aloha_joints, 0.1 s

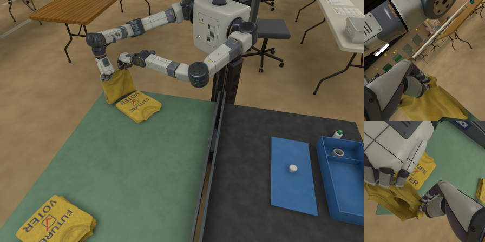R joints 76 25 -58 55 72 -97 -77, 672 -247 992, 15 -45 -88, -14 87 -47, 1, tips 16 36 125, 21 51 126, 5 52 125, -13 48 122, -28 49 110. L joints 72 1 -83 75 80 -26 -14, 536 -269 992, 15 -45 -88, -14 87 -47, 0, tips 15 -36 124, 22 -49 125, 4 -50 127, -13 -47 122, -28 -49 109. Torso joints 720. Camera 1078 882 1769, -46 -53 -71, -76 66 0
[1.252, 0.022, -1.454, 1.311, 1.399, -0.457, -0.250, 0.00, 0.015, -0.036, 0.124, 0.022, -0.049, 0.125, 0.004, -0.050, 0.127, -0.013, -0.047, 0.122, -0.028, -0.049, 0.109, 1.318, 0.440, -1.010, 0.964, 1.254, -1.696, -1.338, 0.01, 0.016, 0.036, 0.125, 0.021, 0.051, 0.126, 0.005, 0.052, 0.125, -0.013, 0.048, 0.122, -0.028, 0.049, 0.110, 0.720]

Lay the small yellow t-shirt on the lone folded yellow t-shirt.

[1.239, 0.084, -1.455, 1.379, 1.386, -0.457, -0.239, 0.00, 0.021, -0.076, 0.102, 0.018, -0.025, 0.113, 0.005, -0.035, 0.119, -0.013, -0.047, 0.122, -0.028, -0.049, 0.109, 1.309, 0.420, -1.019, 0.993, 1.253, -1.689, -1.292, 0.00, 0.021, 0.079, 0.101, 0.019, 0.027, 0.114, 0.005, 0.040, 0.119, -0.013, 0.048, 0.121, -0.028, 0.050, 0.109, 0.719]
